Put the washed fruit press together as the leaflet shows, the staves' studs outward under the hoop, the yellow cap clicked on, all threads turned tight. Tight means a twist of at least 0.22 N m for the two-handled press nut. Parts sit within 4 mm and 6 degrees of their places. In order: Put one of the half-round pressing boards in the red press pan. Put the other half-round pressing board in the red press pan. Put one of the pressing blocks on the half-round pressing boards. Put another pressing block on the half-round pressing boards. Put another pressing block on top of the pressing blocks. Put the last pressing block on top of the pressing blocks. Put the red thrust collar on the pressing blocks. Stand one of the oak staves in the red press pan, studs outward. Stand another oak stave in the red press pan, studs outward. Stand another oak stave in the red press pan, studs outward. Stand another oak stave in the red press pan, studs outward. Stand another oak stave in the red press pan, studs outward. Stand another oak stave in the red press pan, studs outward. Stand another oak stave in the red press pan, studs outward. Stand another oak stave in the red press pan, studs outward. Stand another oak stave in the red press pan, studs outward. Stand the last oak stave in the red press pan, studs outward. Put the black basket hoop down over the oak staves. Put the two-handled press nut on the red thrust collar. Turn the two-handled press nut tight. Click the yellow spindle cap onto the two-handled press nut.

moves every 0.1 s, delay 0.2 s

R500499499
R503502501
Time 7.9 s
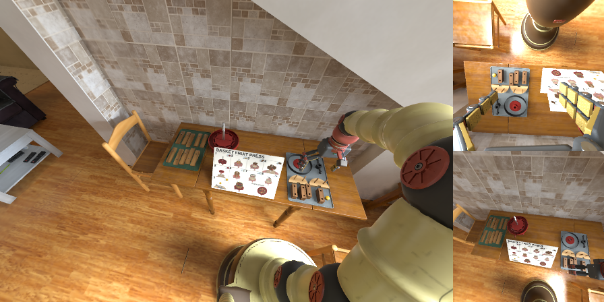C552 R602654345501600500400501509132e560533264

R508508503500501500460
R518518508500502500460
R529529513500503499460
R537538518500504499460
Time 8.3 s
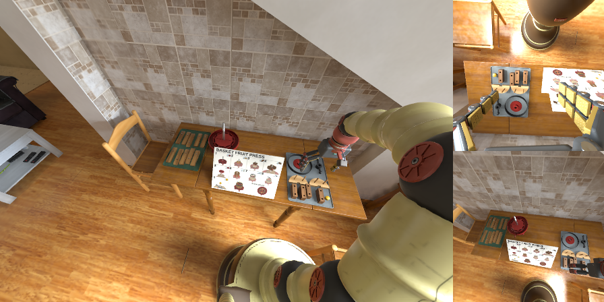C552 R604657347500600500401500510127e561534266

R540542519501505500465
R541542519501504500500
R541542519501504499500
R540542519501504499500
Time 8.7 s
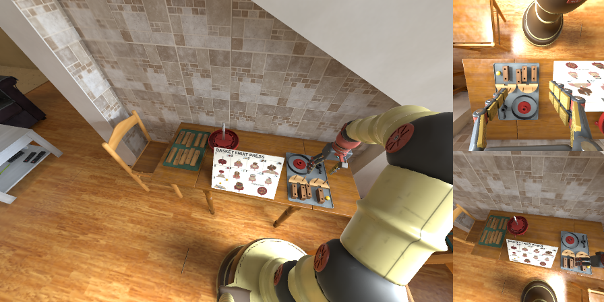C552 R620674355500600500401500517092e573542281

R539543520501504499500
R540543520501504499500
R540543520501504499500
R539541519501503499500
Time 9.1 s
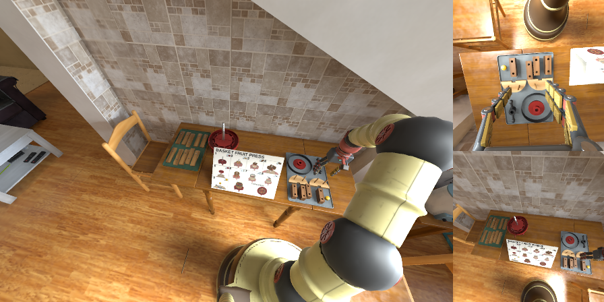C552 R638694364499600499403499522080e588556296

R536539518501502499500
R529530515501502499500
R519519510
R509508505
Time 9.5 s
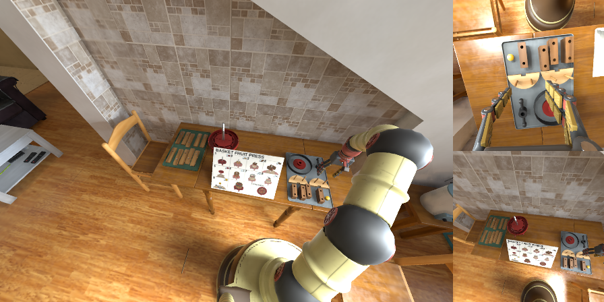C552 R654712372498600499404499527080e601575307

R502501501
hold
hold
hold
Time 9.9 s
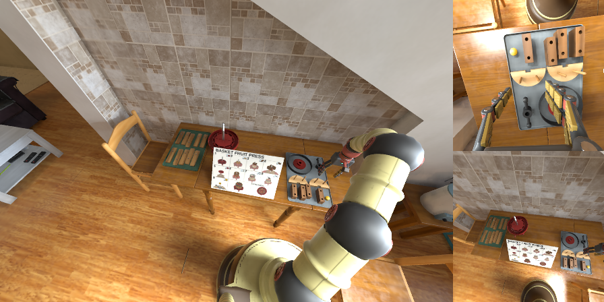C552 R658716374499600500404499527080e605581310

hold
hold
R498496498
hold
R499497499
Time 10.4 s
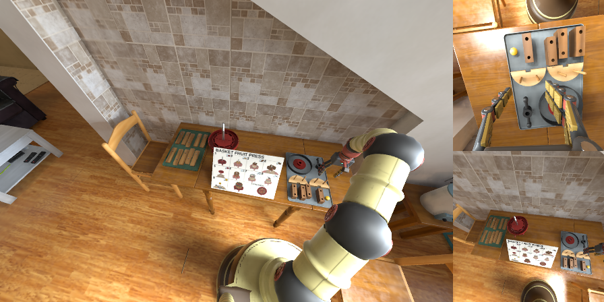C552 R658716374499600500404499527080e605581310

hold
hold
R499501499
R498505499
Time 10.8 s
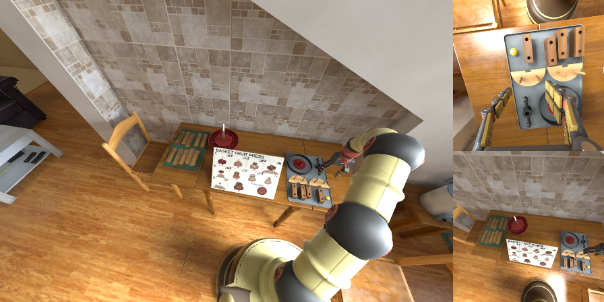C552 R658716374499600500404500527080e605581310

R498511499
R498516499
R498519499
R498520498500499499500
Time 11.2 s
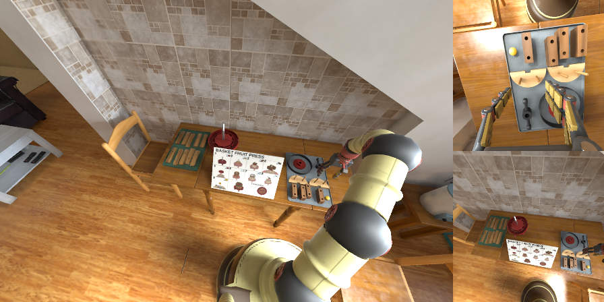C552 R658720374499600500404500527080e606583311

R498520499
R498519499
R499513499
R500507500
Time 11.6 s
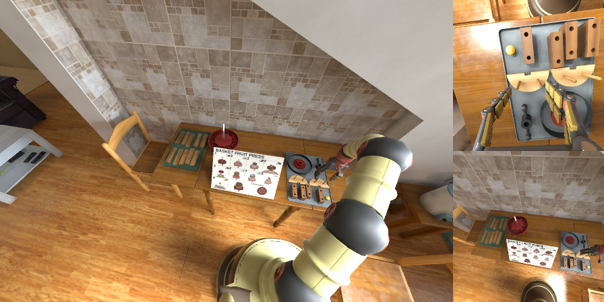C552 R657729374500600499404500526080e607588313

R499502499
hold
hold
R499498499500500500476
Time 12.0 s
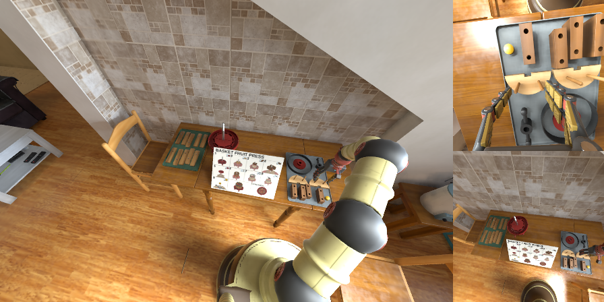C552 R657733374500600500404500526080e608592314

hold
hold
hold
hold
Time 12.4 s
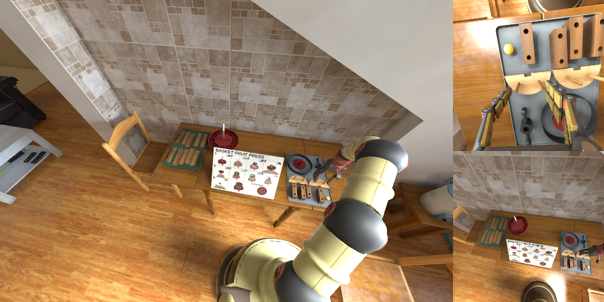C552 R657733374500600500404500526080e608592314

hold
hold
hold
hold
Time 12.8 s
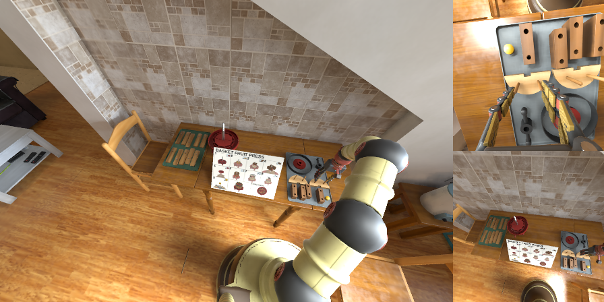C552 R657733374500600500404500526063e608591314

hold
R499498499501500500490
hold
hold
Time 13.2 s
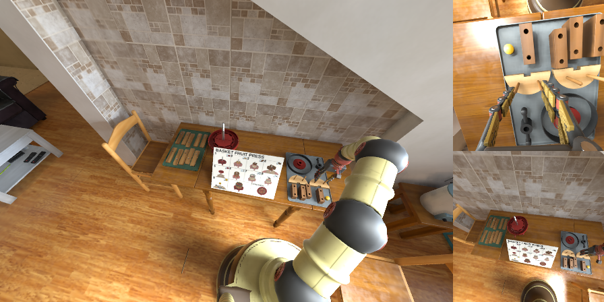C552 R657733374500600500404500526063e608591314

hold
hold
hold
R499492499500500500500
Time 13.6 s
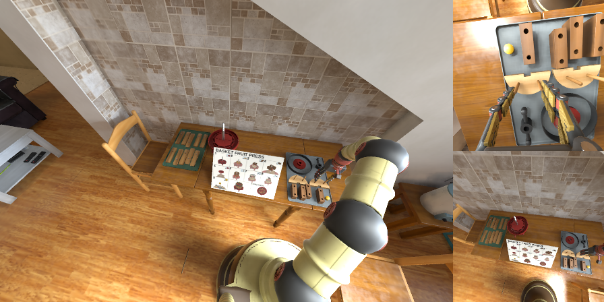C552 R657733374500600500404500526062e608591314

R499484499
R499470499
R499458499
R499450500
R499451499
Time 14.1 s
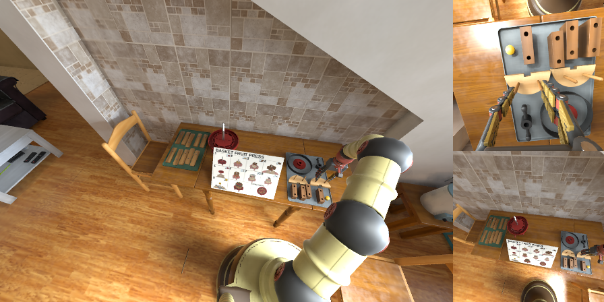C552 R657727373500600500404500526062e606587312

R499462500
R499476500
R499489500
R500494500
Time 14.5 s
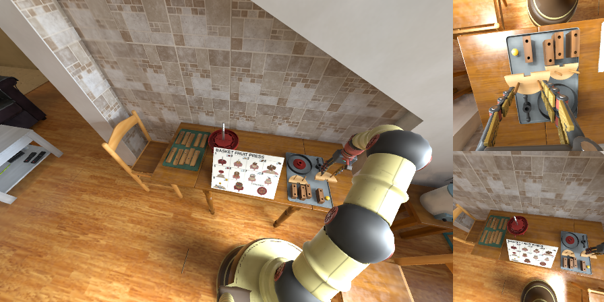C552 R657708374500600501404500526062e603576308

hold
hold
hold
hold
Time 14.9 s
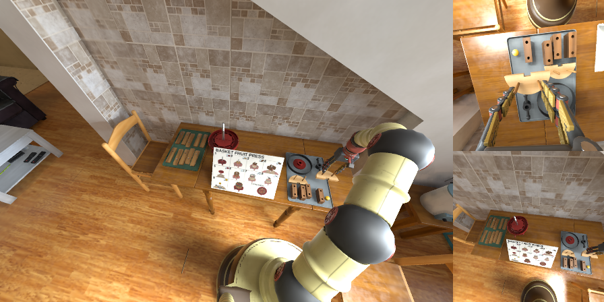C552 R657705374500600500404500526062e602575307

R499498498
hold
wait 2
B501502500
B505508500
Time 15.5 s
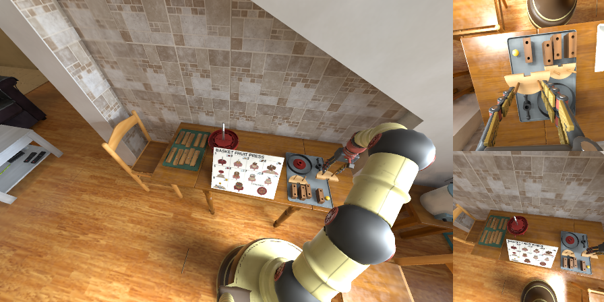C552 R657705374500600500404500526062e602575307

B511518500
B517527500
B523535500
B527542500
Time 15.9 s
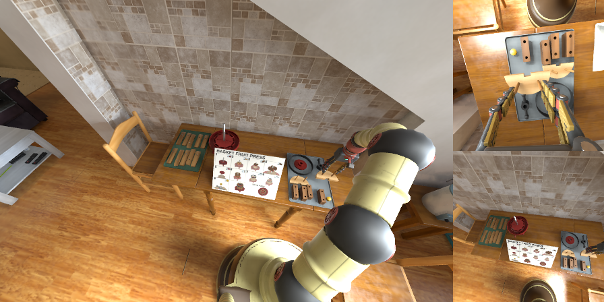C552 R656706375500600500404499526062e600575309

R499498499 B530548500
B533552500
B535555500
B536557500
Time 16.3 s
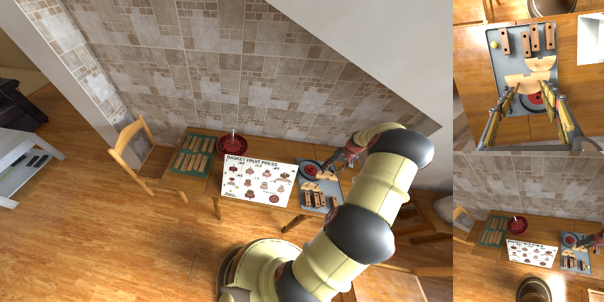C552 R656706374500600500404500526062e601575308

B536556501
B534554501
B531550500
B528544500
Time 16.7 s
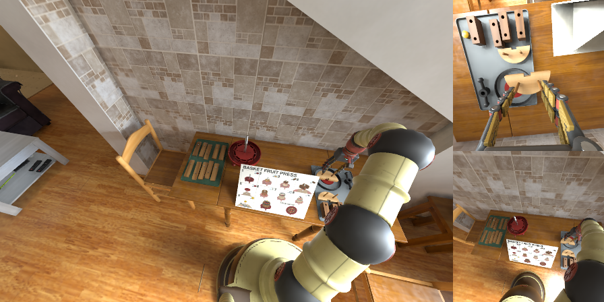C552 R657705374500600500404500526062e602575307

B524537500
B519530500
B514522500
B508512500
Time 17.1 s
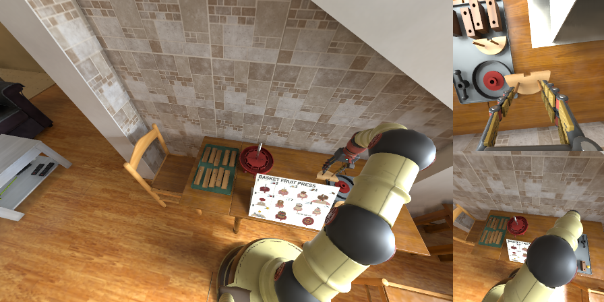C552 R658705373500600500404500526062e604574306

hold
hold
hold
hold
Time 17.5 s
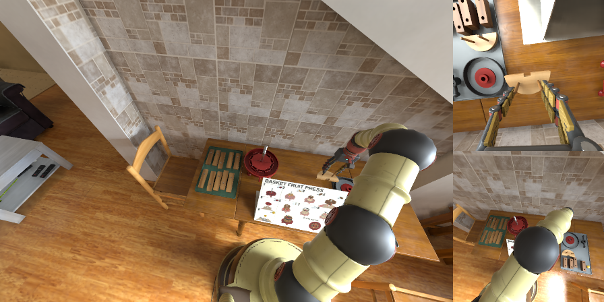C552 R658705373500600500404500526062e604574306

hold
hold
hold
hold
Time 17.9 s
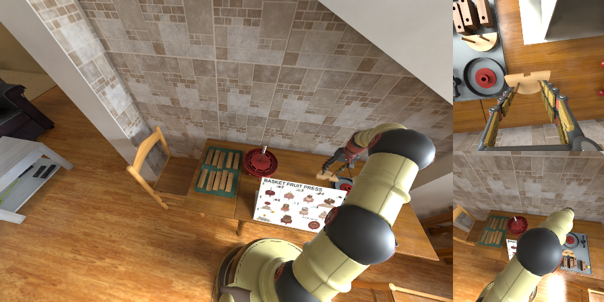C552 R657705374500600500404500526062e602575307

R492498504
R482498511501501499500
R467497520502502499500
R455496528503503499500
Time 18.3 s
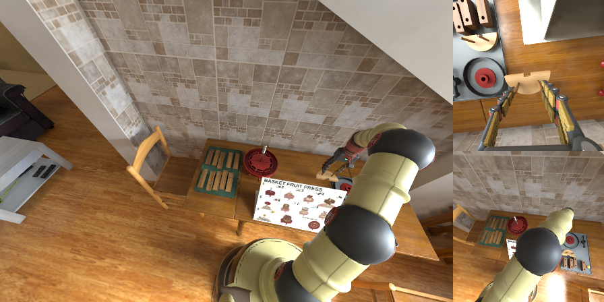C552 R656705375500600500404500526062e602575308

R447496533503505500500
R445495535503506501500
R445495535504507502500
R445495534504507502500
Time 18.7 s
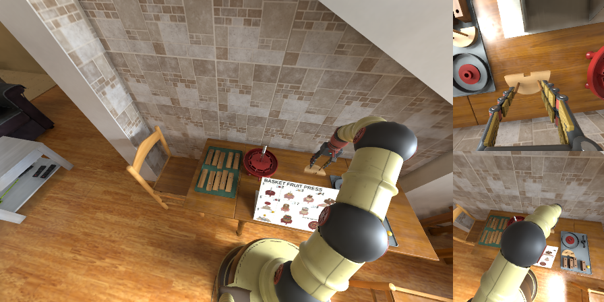C552 R638705386502600504405500531062e592572312

R444496532503506503500
R443495532502505503500
R441497530
R440500527500501502500
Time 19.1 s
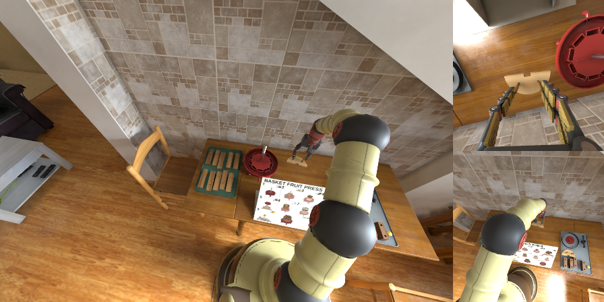C552 R615704401500600508409497541062e581572317

R439503523499498502500
R440504520498495501500
R442508515497492499500
R446510510496490498500
